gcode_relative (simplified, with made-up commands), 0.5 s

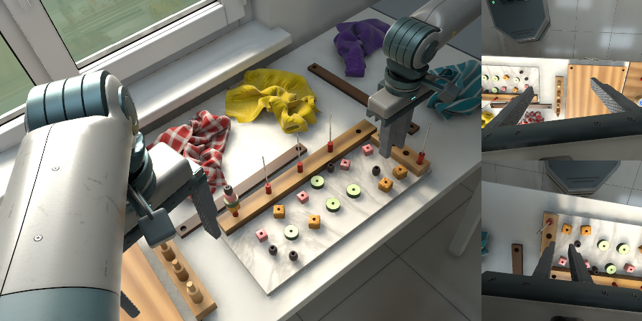R 489 -171 70, 0 0 -100, 18 98 1, 30. L 507 348 302, 0 0 -100, 0 100 0, 128. Camera 219 410 780, 54 -38 -76, -70 -69 -15

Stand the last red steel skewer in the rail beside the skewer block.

T1 G91 G1 X-15.4 Y-16.3 Z0.6 A-0.2 B-0.1 C0.0 S29.6
T2 G91 G1 X0.0 Y-0.4 Z0.1
